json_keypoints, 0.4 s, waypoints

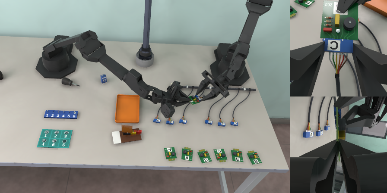R 378 187 122, -6 95 -31, -14 29 95, 0. L 343 242 107, 44 -70 -56, -83 -56 6, 31. Camera 1088 -57 967, -65 5 -76, 0 100 6
{"right": {"points": [385.6, 72.5, 158.5, 379.5, 183.6, 112.2, 376.7, 189.6, 131.6]}, "left": {"points": [290.4, 326.2, 173.9, 321.5, 227.3, 108.3, 364.0, 256.1, 105.2]}}

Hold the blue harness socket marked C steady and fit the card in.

{"right": {"points": [387.2, 73.9, 159.0, 380.7, 184.8, 112.6, 377.9, 190.8, 131.5]}, "left": {"points": [290.9, 326.9, 173.9, 324.5, 229.5, 108.1, 363.1, 255.9, 105.3]}}
